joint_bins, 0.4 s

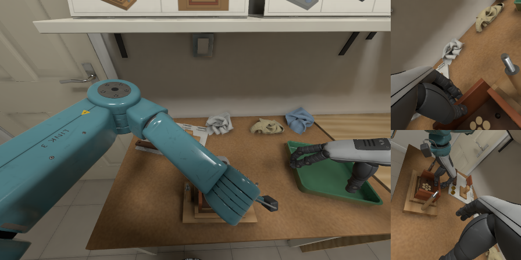R joints 80 82 -54 126 108 -67 -22, 413 -266 192, 0 0 -100, 42 91 0, 96, tips 15 -12 123, 21 106 124, 4 106 125. L joints 105 2 -103 122 54 -103 129, 405 -22 89, 4 1 -100, -99 -16 -5, 5, tips 17 -37 124, 23 -57 126, 4 -57 126. Torso joints 201. Base. Head 11 43. Camera 196 15 499, 72 13 -68, 18 -98 0

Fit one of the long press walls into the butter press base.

128 128 128 128 128 128 128 255 128 128 128 128 128 128 128 128 128 129 128 130 128 129 127 127 0 128 128 128 128 128 128 128 128 128 128 128 128 128 128 128
